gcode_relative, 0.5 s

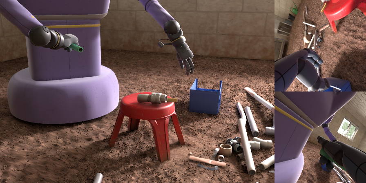R 377 -20 357, -48 35 -80, -31 79 53, 0, tips 61 81 67, 26 25 65, 7 25 65. L 390 503 249, -24 36 -90, -97 -4 25, 47, tips 17 -9 106, 26 -71 106, 7 -71 106. Camera 1574 -242 556, -88 37 -29, 39 92 0

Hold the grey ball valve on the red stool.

T1 G91 G1 X0.0 Y-0.1 Z0.0
T2 G91 G1 X66.8 Y-97.2 Z14.6 A-6.2 B-3.9 C-16.0 S46.8
